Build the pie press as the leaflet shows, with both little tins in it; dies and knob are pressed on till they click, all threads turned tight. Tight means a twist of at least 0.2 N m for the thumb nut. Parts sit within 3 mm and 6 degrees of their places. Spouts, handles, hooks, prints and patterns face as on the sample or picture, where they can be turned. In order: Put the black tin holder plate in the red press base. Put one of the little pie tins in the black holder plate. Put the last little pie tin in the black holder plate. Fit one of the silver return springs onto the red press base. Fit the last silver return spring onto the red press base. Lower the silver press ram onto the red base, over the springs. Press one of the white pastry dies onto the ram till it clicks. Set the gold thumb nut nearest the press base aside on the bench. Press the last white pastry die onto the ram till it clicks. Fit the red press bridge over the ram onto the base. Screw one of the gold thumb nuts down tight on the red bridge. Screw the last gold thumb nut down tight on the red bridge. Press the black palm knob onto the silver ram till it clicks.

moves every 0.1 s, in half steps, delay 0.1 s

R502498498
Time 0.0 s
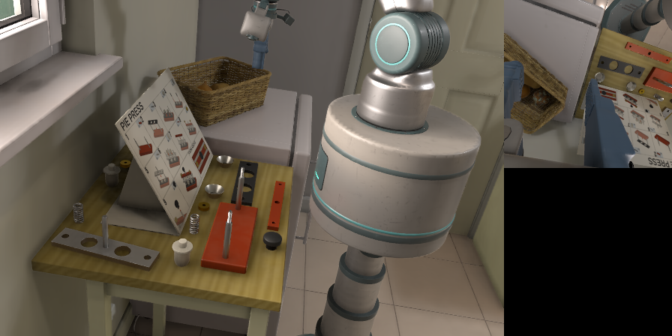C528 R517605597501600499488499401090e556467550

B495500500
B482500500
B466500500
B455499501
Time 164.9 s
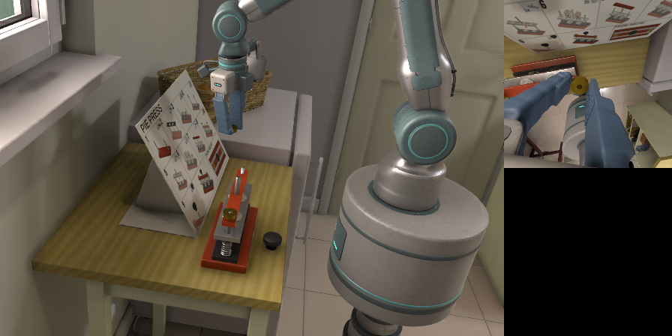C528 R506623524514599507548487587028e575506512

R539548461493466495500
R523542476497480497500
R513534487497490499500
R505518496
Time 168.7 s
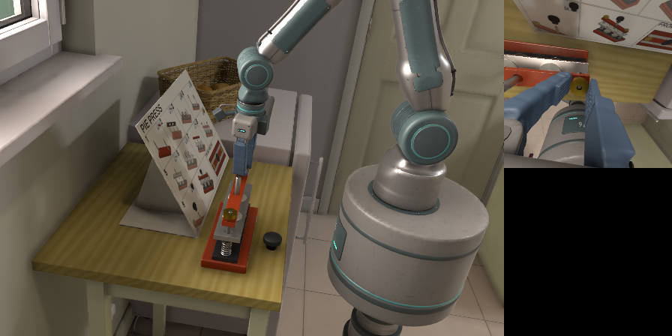C528 R512643517503599510528490595028e573507509

hold
hold
R505500496498538501500
R511502495498578501500
R514502491496604501500
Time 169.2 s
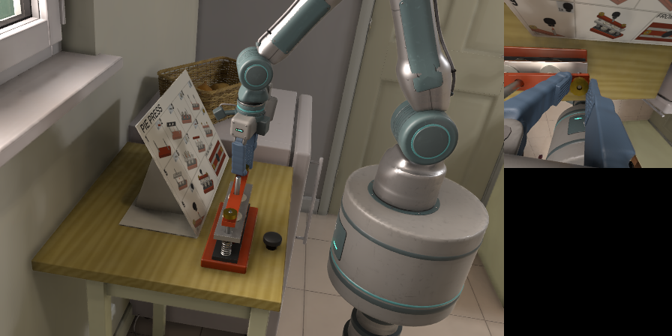C528 R513643517504599510544490589028e573507509

R513502487496614500500
R511502485496618501500
R509502484497618500500
R506502483497618501500
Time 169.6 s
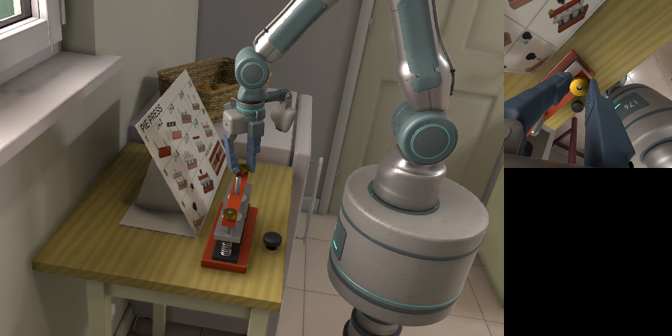C528 R515643514509600504594490532028e572507509

R502502482496620501500
R499502482496620502500
R495502483498618502500
R492502486498618501500
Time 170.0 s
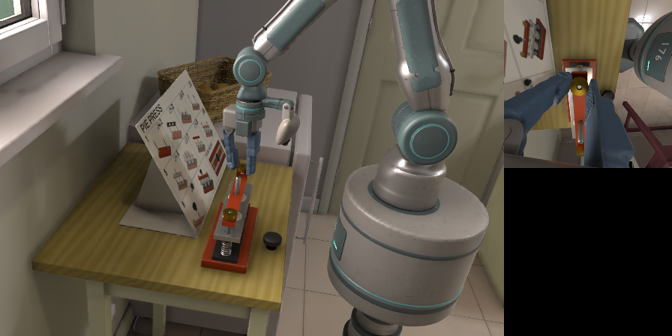C528 R515643511509600496587490452028e572507510

R489500488498618501500
R487500490499620501500
R485500493499620502500
R484500496497618501500
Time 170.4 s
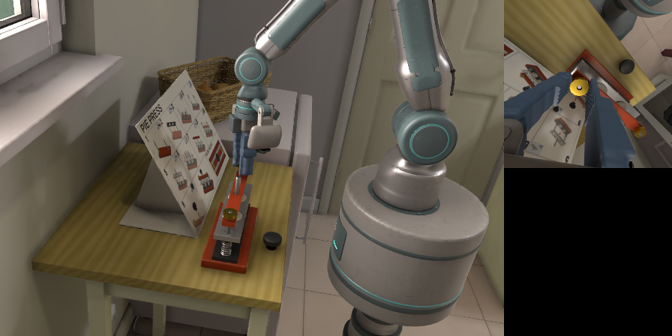C528 R512643510503600491524491403028e573507510

R484500500498618502500
R484500505498618502500
R486500508499618502500
R488500511499618503500
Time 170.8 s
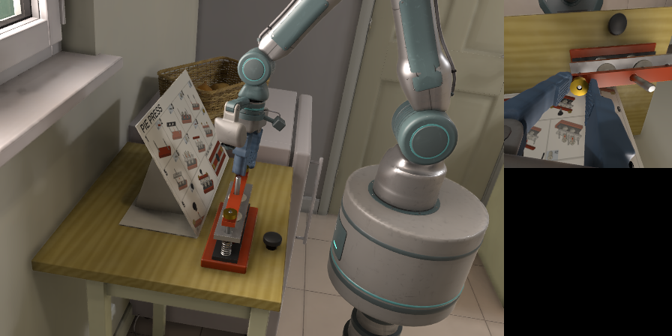C528 R509643510496600492445491417027e574507510

R490500513498620504500
R493500515497620503500
R496500516498618504500
R500500516499618504500
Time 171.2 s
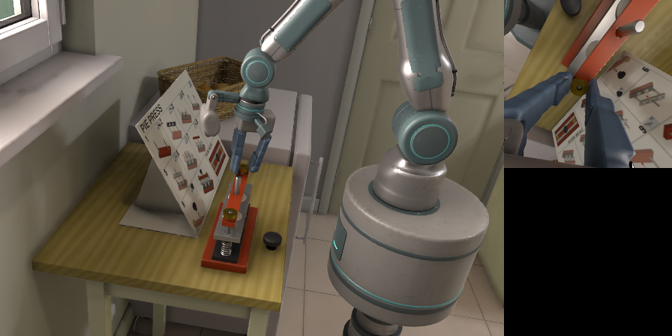C528 R508644513492600499402492485027e575506510

R503500516500618504500
R506500515499618504500
R510500511499616503500
R511500510499604503500
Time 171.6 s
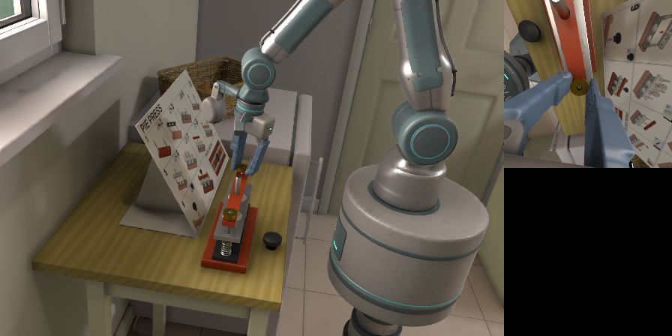C528 R508644515493600505422491562027e575507509

R511500506501586501500
R508500503502552501500
hold
hold
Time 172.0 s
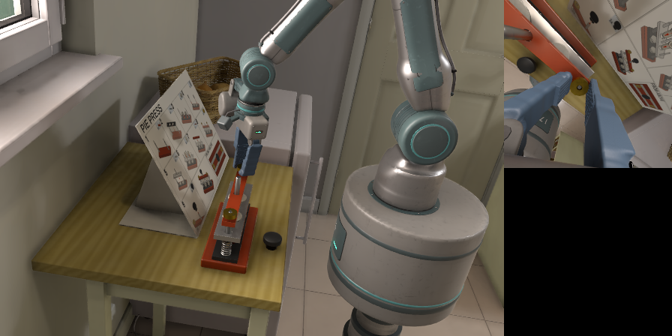C528 R510644517497600508461491592027e574507509

hold
R502500501502500501518
hold
hold
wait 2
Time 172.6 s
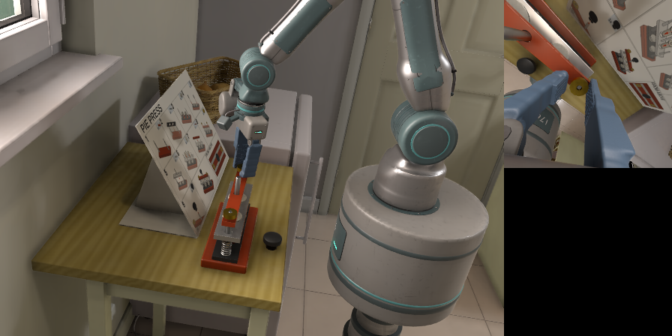C528 R510644517496600508461491592044e574507509

hold
R500498500500486500500
R492496503500460500500
R486494502500428500500
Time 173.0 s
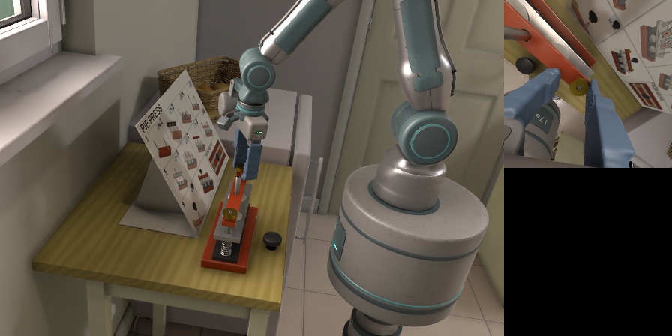C528 R510644517496600509458490590046e574507509

R482496494502400501500
R486498486502382501500
R490498479501374502500
R495496478500374500500
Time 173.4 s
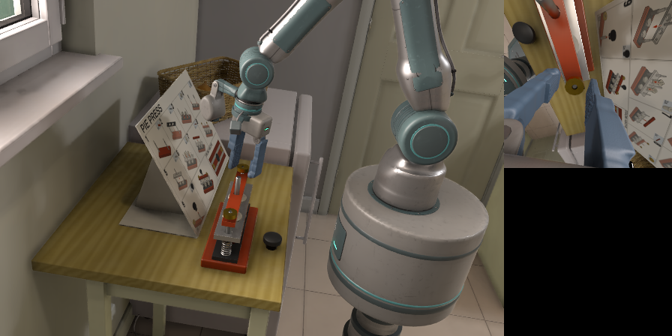C528 R506643516492600505413490548046e574507509

R501496475500374500500
R507498476500374500500
R512498478500374500500
R517498481500374500500
